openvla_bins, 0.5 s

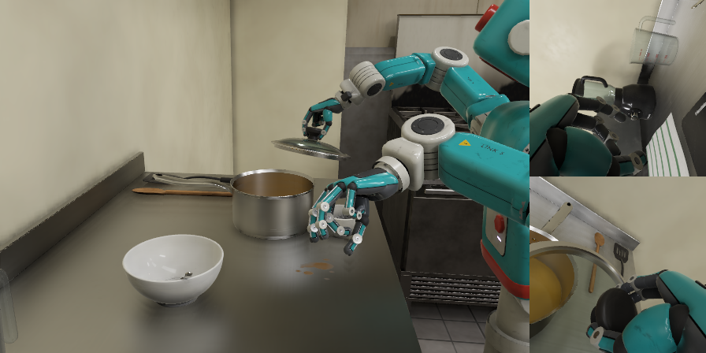R 109 -93 1003, -27 96 10, -87 -28 41, 20, tips 13 15 81, 14 47 82, 2 43 83, -6 28 37, -14 28 34. L 75 69 479, -29 92 -27, 90 36 24, 14, tips 10 -14 82, 14 -53 82, 4 -23 65, -8 -53 80, -12 -22 41. Camera 396, 0 -95 -31

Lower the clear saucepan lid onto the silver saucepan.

75 150 78 128 115 125 22 127 127 129 128 128 128 128 128 128 128 128 128 128 128 128 128 128 127 128 128 128 55 128 128 128 128 128 128 128 128 128 128 128 128 128 128 128
